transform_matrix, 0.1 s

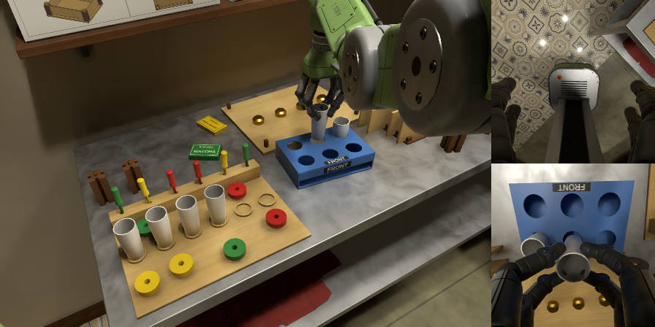R 312 -696 136, 0 0 -100, 74 67 0, 15, tips 19 -15 146, 18 16 146, -18 16 146, -18 -16 145. L 388 15 218, 0 0 -100, 0 -100 0, 126, tips 18 74 147, 18 -74 147, -18 -74 147, -18 74 147. Base. Camera 178 0 554, 34 -70 -63, -92 -39 -6
right matrix: -0.669 0.743 0.004 0.312 0.743 0.669 -0.001 -0.696 -0.003 0.002 -1.000 0.136; gripper: 0.015; thumb: 0.019 -0.015 0.146; index: 0.018 0.016 0.146; middle: -0.018 0.016 0.146; ring: -0.018 -0.016 0.145
left matrix: 1.000 0.000 -0.002 0.388 0.000 -1.000 0.001 0.015 -0.002 -0.001 -1.000 0.218; gripper: 0.126; thumb: 0.018 0.074 0.147; index: 0.018 -0.074 0.147; middle: -0.018 -0.074 0.147; ring: -0.018 0.074 0.147
base: 0.000 0.000 0.000

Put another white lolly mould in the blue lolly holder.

right matrix: -0.668 0.744 0.004 0.312 0.744 0.668 -0.002 -0.696 -0.004 0.002 -1.000 0.113; gripper: 0.000; thumb: 0.018 -0.003 0.141; index: 0.018 -0.002 0.139; middle: -0.018 -0.002 0.138; ring: -0.018 0.002 0.138
left matrix: 1.000 0.000 -0.001 0.389 0.000 -1.000 0.001 0.015 -0.001 -0.001 -1.000 0.218
base: 0.000 0.000 0.001
